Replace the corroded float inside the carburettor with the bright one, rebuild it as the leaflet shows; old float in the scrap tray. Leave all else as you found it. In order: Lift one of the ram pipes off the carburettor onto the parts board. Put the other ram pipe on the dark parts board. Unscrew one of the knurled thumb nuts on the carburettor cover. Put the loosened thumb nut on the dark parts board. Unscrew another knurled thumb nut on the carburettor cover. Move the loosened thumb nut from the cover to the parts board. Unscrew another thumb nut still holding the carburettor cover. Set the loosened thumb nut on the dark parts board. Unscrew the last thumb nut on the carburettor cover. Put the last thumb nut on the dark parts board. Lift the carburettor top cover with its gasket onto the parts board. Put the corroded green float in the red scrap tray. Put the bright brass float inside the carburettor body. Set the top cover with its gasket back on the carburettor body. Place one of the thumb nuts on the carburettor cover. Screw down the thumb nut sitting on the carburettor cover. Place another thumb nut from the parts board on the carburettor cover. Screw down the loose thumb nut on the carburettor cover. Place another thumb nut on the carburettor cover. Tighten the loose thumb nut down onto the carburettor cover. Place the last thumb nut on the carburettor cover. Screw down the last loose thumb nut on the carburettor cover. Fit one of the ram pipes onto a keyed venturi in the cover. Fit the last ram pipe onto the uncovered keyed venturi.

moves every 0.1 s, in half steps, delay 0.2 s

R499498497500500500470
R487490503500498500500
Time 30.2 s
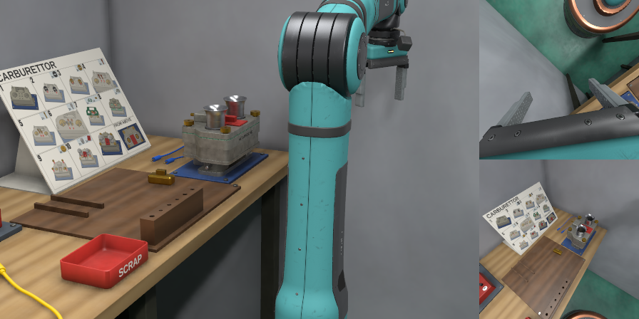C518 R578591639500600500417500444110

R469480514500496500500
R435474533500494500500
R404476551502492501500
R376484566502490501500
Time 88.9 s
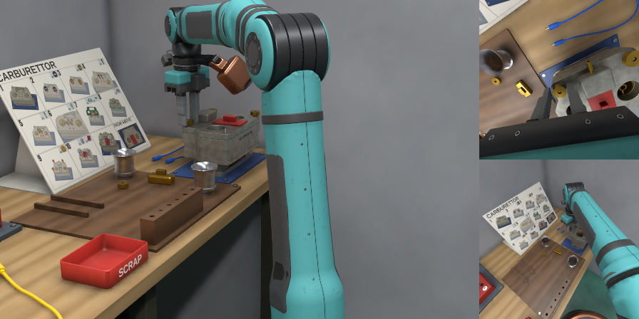C518 R469610663500600500561500579030

hold
R501496498500456500470
R501496498500410500500
R501496498500374500500
R500498496502364501500
R500498496500364500500
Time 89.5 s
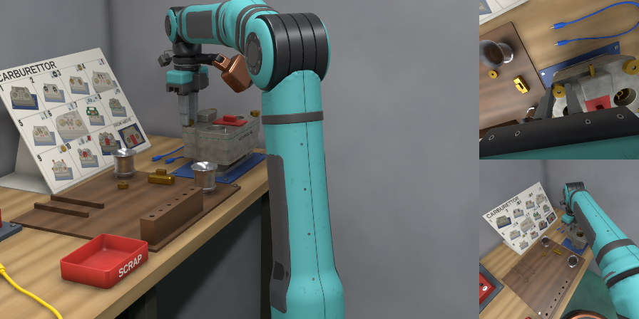C518 R469609663500600500544500590022

R500498496500364500500
R500498496500364500500
R500498496500364500500
R500498496500362500500
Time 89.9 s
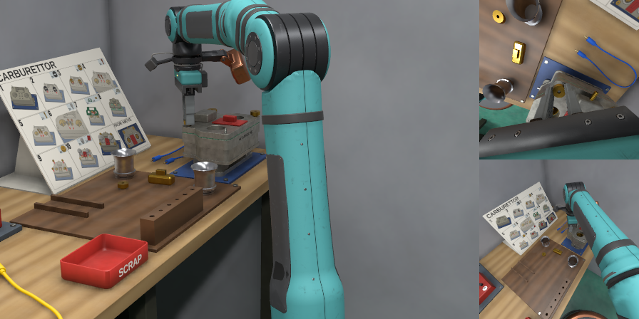C518 R469609663500600500466500594022

R500498496500362500500
R500498496500364500500
R500498496500364500500
R500498496500364500500
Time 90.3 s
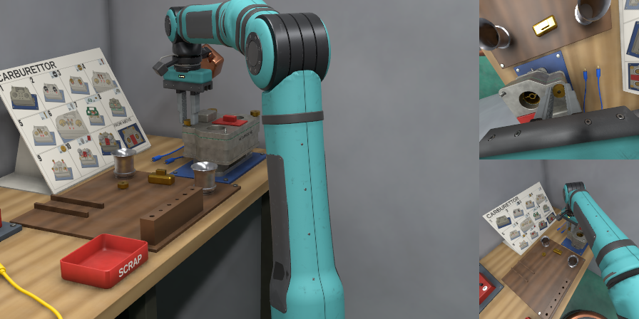C518 R469609663500600500408500540022

R500498496500364500500
R500498496500364500500
R500498496498364499500
R500498496498362499500
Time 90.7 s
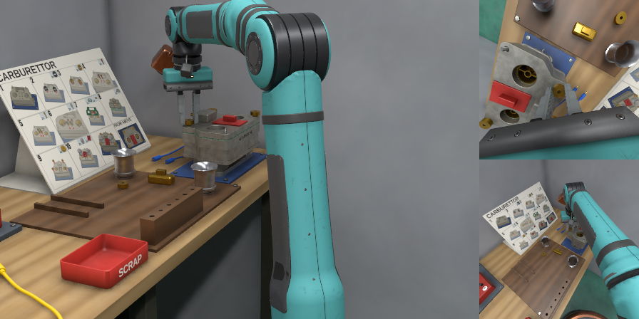C518 R469609663500600500407500462022

R500498496498362499500
R500498496498364499500
R500498496498364499500
R500498496498364499500
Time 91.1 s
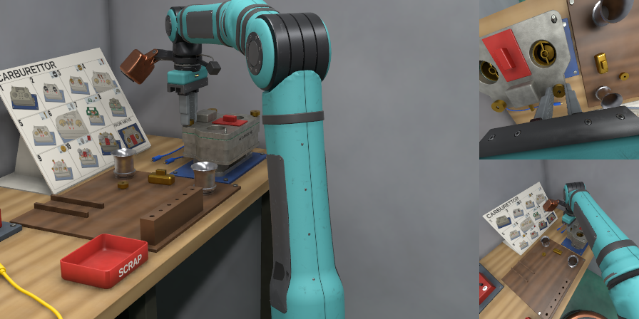C518 R469609663500600500464500407022

R500498496501364498500
R500498496501364498500
R500498496501364498500
R500498496498362499500
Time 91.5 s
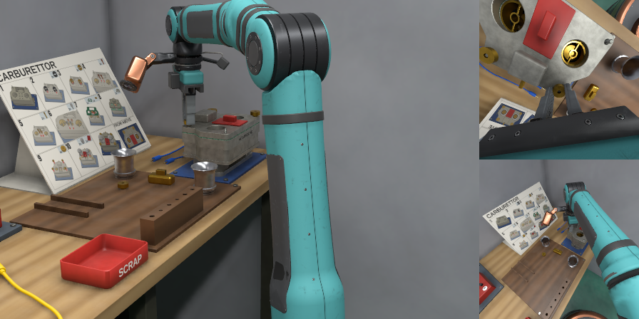C518 R469609663500600500542500409022

R500498496498362499500
R500498496500364500500
R500498496501396498500
R500498496501442498510
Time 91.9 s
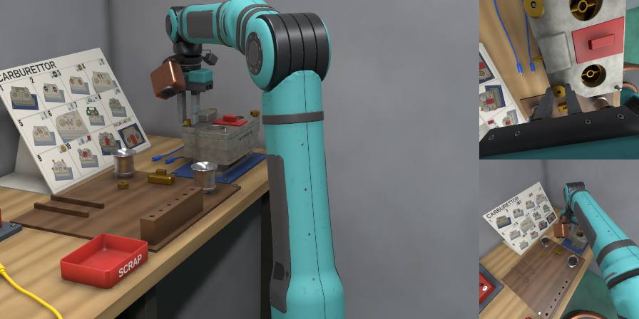C518 R469609663500600500594500467022

R500498496501510498508
R499496497500570500500
R500498500500614500500
R500498500500632500500
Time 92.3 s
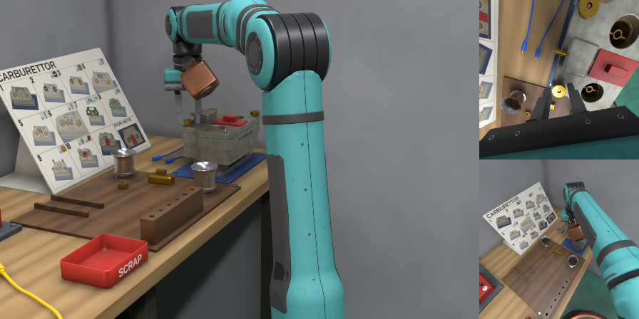C518 R469609663500600500600500510030

R501498498500636500500
R501496498500636500500
R501496498502638501500
R501498498502638501500
